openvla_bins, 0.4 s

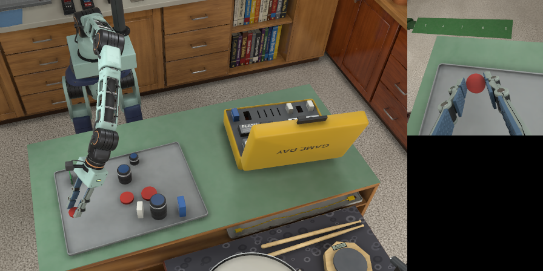R -437 245 1555, -44 83 34, -66 -56 50, 35. Base. Camera 2294, 2 -67 -74

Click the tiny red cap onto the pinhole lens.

153 71 162 130 115 112 51 128 128 128
